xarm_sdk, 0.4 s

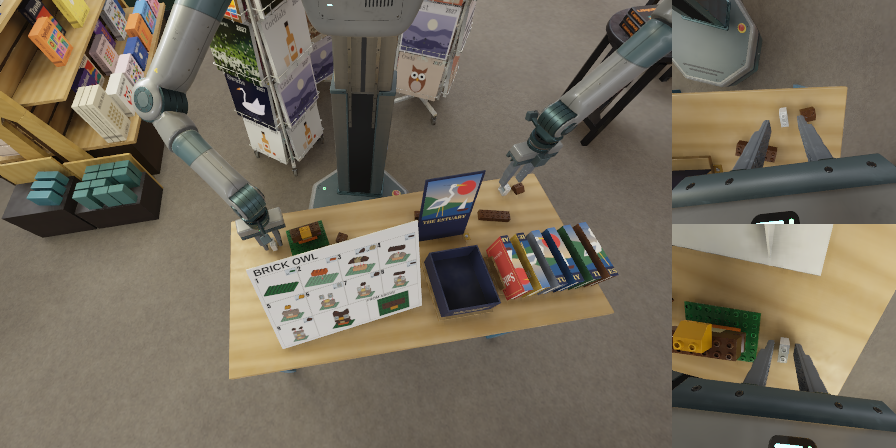R 497 -243 23, 0 0 -100, 43 -90 0, 36. L 213 516 73, 0 0 -100, -37 93 0, 48. Base. Camera 863 59 910, -46 -10 -88, -12 99 -5
right.set_servo_cartesian([497.2, -243.5, 23.4, -179.9, 0.1, 25.4])
right.set_gripper_position(239)
left.set_servo_cartesian([213.3, 515.8, 73.0, 179.8, -0.2, -158.2])
left.set_gripper_position(322)
base.move(0.0, 0.0, 0.0)

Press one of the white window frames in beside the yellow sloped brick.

right.set_servo_cartesian([496.7, -243.1, 23.3, -179.9, 0.0, 25.4])
right.set_gripper_position(0)
left.set_servo_cartesian([213.2, 515.8, 73.1, 179.8, -0.1, -158.2])
base.move(0.0, 0.1, 0.0)
